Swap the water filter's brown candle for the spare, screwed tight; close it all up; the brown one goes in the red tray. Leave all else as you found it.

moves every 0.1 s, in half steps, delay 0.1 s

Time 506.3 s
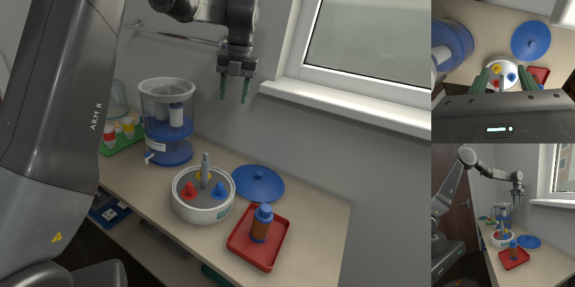C533 R520566411500600500594500466056e470484338

R587574455500516500500
R578584457500516500500
R564586462502516499500
R549584469502514499500
R535574483499510498500
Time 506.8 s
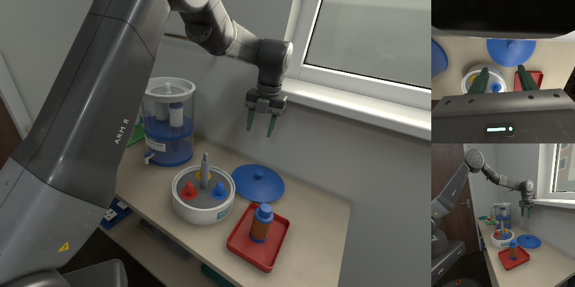C533 R540589401500600500588501453056e482491340

R526564495499508498500
R519572495502510499500
R514584492502512499500
R508576494500510500500
R503554498500506500500
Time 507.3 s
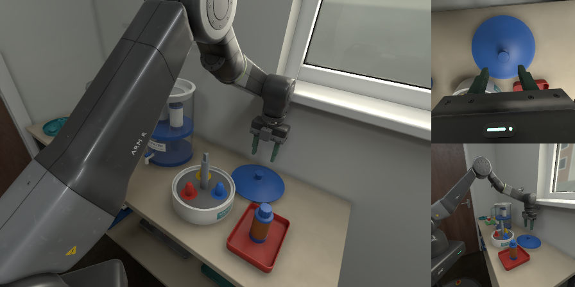C533 R545608400500600500584500446056e488499345

R500526497
R498508497
hold
hold
hold
hold
